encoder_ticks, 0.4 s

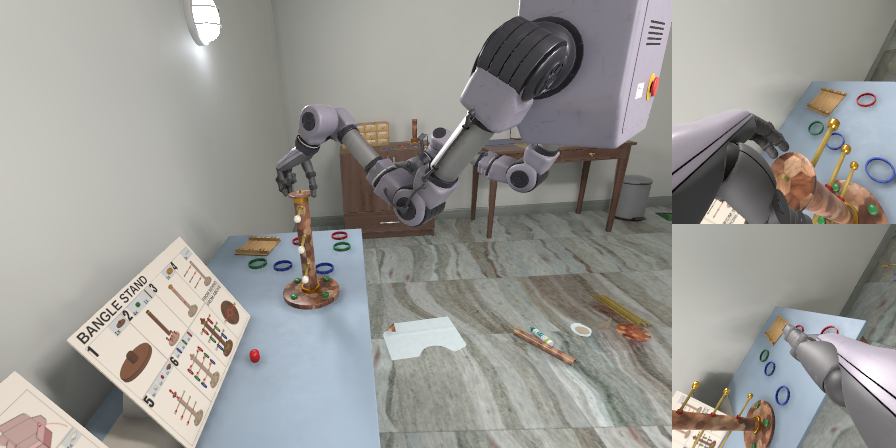R joints 21 8 91 61 -75 48, 586 -123 1039, -10 97 -24, 90 -1 -44, 28, tips 56 104 74, 30 140 101, 5 154 102, -20 144 98, -44 123 85. L joints 31 -5 99 -12 -95 12, 599 262 1094, -1 -4 -100, -97 -26 2, 74, tips 15 -1 124, 24 -90 126, 5 -91 125, -11 -40 63, -27 -38 56. Torso joints 564. Base. Camera -222 866 1380, 70 -62 -36, -68 -73 -7
2286,2141,3080,2737,1196,2590,28,56,104,74,30,140,101,5,154,102,-20,144,98,-44,123,85,2406,1995,3170,1917,973,2186,74,15,-1,124,24,-90,126,5,-91,125,-11,-40,63,-27,-38,56,564,0,0,2048

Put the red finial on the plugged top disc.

2285,2141,3081,2736,1196,2590,28,56,104,74,30,143,97,5,153,102,-20,144,98,-44,124,84,2420,2045,3198,1978,930,2169,60,15,-10,124,24,-82,126,5,-82,125,-11,-40,65,-27,-37,59,564,0,0,2048
